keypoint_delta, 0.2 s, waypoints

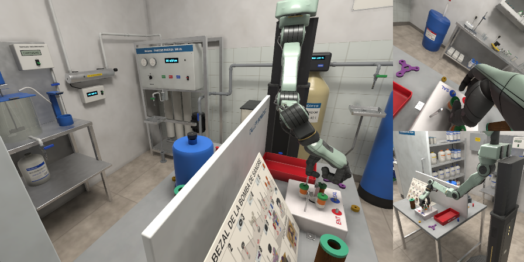R 432 446 566, 2 100 3, 84 0 -55, 17, tips 22 31 129, 23 81 131, 8 52 89, -13 48 79. Base. Camera 576, -2 38 92, 100 5 0

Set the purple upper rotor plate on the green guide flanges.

R510490509511499508499500507t500501500i500498500m500500500r500500500 B500500500
